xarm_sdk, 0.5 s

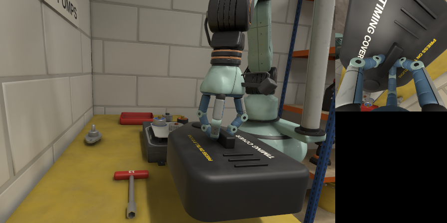R 353 380 1030, 0 1 -100, 100 1 0, 13, tips 0 -23 145, 5 8 141, -7 8 142. Base. Camera 542 748 1161, -19 -96 -21, -98 19 5
arm.set_servo_cartesian([353.5, 380.2, 1029.8, 179.8, -0.5, 90.4])
arm.set_gripper_position(79)
arm.move_thumb(0.0, -23.1, 144.9)
arm.move_index(5.3, 8.2, 141.4)
arm.move_middle(-7.1, 8.1, 141.5)
base.move(0.0, 0.0, 0.0)

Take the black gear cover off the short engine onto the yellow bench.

arm.set_servo_cartesian([354.2, 378.4, 944.2, 179.7, -0.8, 90.4])
arm.set_gripper_position(115)
arm.move_thumb(0.0, 14.3, 118.2)
arm.move_index(-2.7, -18.8, 126.4)
arm.move_middle(4.1, -18.8, 125.0)
base.move(-0.1, -0.2, 0.0)
